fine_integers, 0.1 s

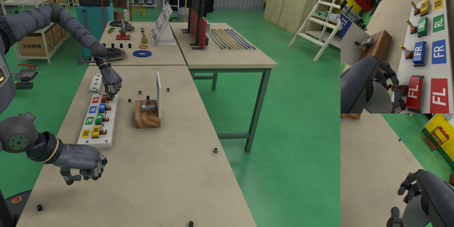R 399 -419 124, 6 1 -100, 96 26 6, 15, tips 17 26 106, 17 68 108, 7 44 74, -10 40 66, -21 39 59. L 481 183 40, 2 -5 -100, -44 90 -5, 3, tips 18 -33 106, 20 -58 108, 6 -44 64, -10 -41 57, -22 -41 52. Base. Camera 474 -926 621, 22 82 -52, 97 -24 3
39903,-41897,12400,18886,24559,706,1473,1720,2587,10617,1747,6760,10768,658,4360,7381,-979,4011,6592,-2124,3866,5921,48147,18288,4033,-7038,30490,-797,319,1773,-3321,10634,1952,-5840,10757,601,-4440,6374,-977,-4136,5671,-2153,-4147,5178,0,0,0

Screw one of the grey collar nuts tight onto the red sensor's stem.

39932,-41925,12372,18889,24564,703,1433,1716,2516,10696,1751,6748,10763,660,4333,7345,-985,4016,6575,-2097,3868,5921,48140,18281,4022,-4090,31073,-811,0,1874,-4021,10234,1952,-5140,10457,600,-4518,6250,-1059,-4204,5617,-2115,-4127,5200,-19,0,-4
